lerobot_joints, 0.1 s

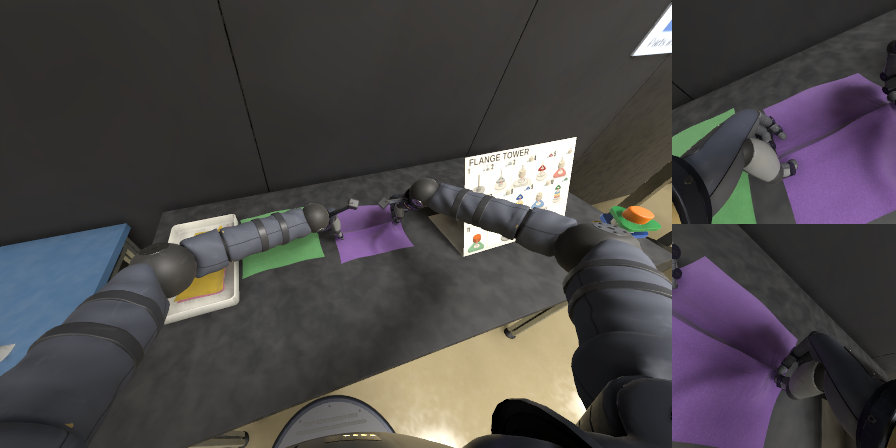R joints 69 48 -84 83 50 -53 42, 649 -297 28, -2 -9 -100, 100 5 -2, 0, tips 15 39 123, 17 53 124, 6 45 62, -10 43 56, -22 41 51. L joints 69 8 -90 70 39 -51 88, 636 -96 15, 0 -38 -93, -100 -5 2, 21, tips 15 -23 124, 15 -75 125, 6 -43 74, -10 -40 66, -21 -39 60. Torso joints 688. Base. Head -8 46. Camera 130 -11 581, 69 -10 -72, -14 -99 0
{"right_j1.pos": 69.2, "right_j2.pos": 48.3, "right_j3.pos": -83.5, "right_j4.pos": 83.1, "right_j5.pos": 49.6, "right_j6.pos": -53.4, "right_j7.pos": 42.4, "right_grip.pos": 0, "right_thumb_x.pos": 15.1, "right_thumb_y.pos": 39.0, "right_thumb_z.pos": 123.2, "right_index_x.pos": 16.6, "right_index_y.pos": 53.0, "right_index_z.pos": 123.9, "right_middle_x.pos": 6.3, "right_middle_y.pos": 45.2, "right_middle_z.pos": 62.5, "right_ring_x.pos": -10.0, "right_ring_y.pos": 43.1, "right_ring_z.pos": 56.2, "right_little_x.pos": -22.0, "right_little_y.pos": 41.4, "right_little_z.pos": 51.3, "left_j1.pos": 69.0, "left_j2.pos": 7.8, "left_j3.pos": -90.1, "left_j4.pos": 69.7, "left_j5.pos": 38.6, "left_j6.pos": -50.8, "left_j7.pos": 88.1, "left_grip.pos": 22, "left_thumb_x.pos": 15.5, "left_thumb_y.pos": -22.8, "left_thumb_z.pos": 124.1, "left_index_x.pos": 15.1, "left_index_y.pos": -74.6, "left_index_z.pos": 125.4, "left_middle_x.pos": 5.8, "left_middle_y.pos": -43.2, "left_middle_z.pos": 74.3, "left_ring_x.pos": -9.7, "left_ring_y.pos": -40.1, "left_ring_z.pos": 66.0, "left_little_x.pos": -21.4, "left_little_y.pos": -39.1, "left_little_z.pos": 59.5, "t1.pos": 688.3, "forward.pos": 0.0, "left.pos": 0.0, "turn_left.pos": 0.0, "pan.pos": -8.1, "tilt.pos": 45.9}

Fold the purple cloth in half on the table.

{"right_j1.pos": 69.2, "right_j2.pos": 48.3, "right_j3.pos": -83.5, "right_j4.pos": 83.1, "right_j5.pos": 49.6, "right_j6.pos": -53.4, "right_j7.pos": 42.4, "right_grip.pos": 0, "right_thumb_x.pos": 16.3, "right_thumb_y.pos": 52.0, "right_thumb_z.pos": 118.2, "right_index_x.pos": 18.0, "right_index_y.pos": 42.0, "right_index_z.pos": 119.4, "right_middle_x.pos": 6.2, "right_middle_y.pos": 45.2, "right_middle_z.pos": 62.5, "right_ring_x.pos": -10.2, "right_ring_y.pos": 42.9, "right_ring_z.pos": 56.2, "right_little_x.pos": -21.6, "right_little_y.pos": 41.4, "right_little_z.pos": 51.4, "left_j1.pos": 68.8, "left_j2.pos": 7.8, "left_j3.pos": -90.1, "left_j4.pos": 70.1, "left_j5.pos": 38.6, "left_j6.pos": -51.2, "left_j7.pos": 88.4, "left_grip.pos": 17, "left_thumb_x.pos": 15.5, "left_thumb_y.pos": -25.8, "left_thumb_z.pos": 124.1, "left_index_x.pos": 15.0, "left_index_y.pos": -70.0, "left_index_z.pos": 124.7, "left_middle_x.pos": 5.8, "left_middle_y.pos": -43.3, "left_middle_z.pos": 74.5, "left_ring_x.pos": -9.7, "left_ring_y.pos": -40.1, "left_ring_z.pos": 65.9, "left_little_x.pos": -21.0, "left_little_y.pos": -39.1, "left_little_z.pos": 60.3, "t1.pos": 688.2, "forward.pos": -0.1, "left.pos": 0.0, "turn_left.pos": 0.0, "pan.pos": -8.0, "tilt.pos": 45.9}
